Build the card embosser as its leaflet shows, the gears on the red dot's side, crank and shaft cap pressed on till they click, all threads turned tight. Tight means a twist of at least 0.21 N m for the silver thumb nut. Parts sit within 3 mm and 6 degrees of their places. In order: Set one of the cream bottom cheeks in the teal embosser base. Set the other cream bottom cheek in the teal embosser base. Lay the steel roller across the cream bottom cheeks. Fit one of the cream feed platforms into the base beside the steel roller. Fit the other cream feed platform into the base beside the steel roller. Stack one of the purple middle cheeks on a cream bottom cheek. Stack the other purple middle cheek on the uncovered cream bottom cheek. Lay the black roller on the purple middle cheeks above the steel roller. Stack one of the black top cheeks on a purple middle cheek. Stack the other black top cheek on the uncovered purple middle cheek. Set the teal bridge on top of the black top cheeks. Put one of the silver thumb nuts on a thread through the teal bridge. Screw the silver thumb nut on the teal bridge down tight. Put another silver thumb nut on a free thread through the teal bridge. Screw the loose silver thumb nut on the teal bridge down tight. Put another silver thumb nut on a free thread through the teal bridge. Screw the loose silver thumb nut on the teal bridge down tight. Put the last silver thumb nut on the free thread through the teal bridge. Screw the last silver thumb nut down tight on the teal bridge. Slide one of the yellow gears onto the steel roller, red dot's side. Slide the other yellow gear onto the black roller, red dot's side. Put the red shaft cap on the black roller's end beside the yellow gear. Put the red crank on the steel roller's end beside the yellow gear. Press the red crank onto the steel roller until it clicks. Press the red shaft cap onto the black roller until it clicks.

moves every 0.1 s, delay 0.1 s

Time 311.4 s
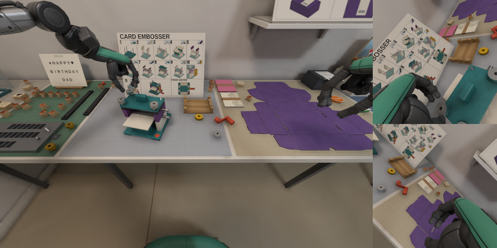C546 R583541305500600500482500598024t515527625i523566626m506567626r490541566l479539559e625527214 L446554353500600500440500420032t515476624i524429626m507430625r490460566l478461560e386507264 E500532

L501512500
hold
L500502499
hold
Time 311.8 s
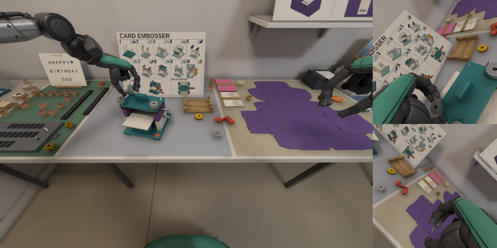C546 R583540305500600500482500598024t515527625i523566626m506567626r490541566l479539559e625527214 L446557353500600500439500420032t515476624i524429626m507430625r490460566l478461560e386507263 E500532

hold
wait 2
L500499501
hold
hold
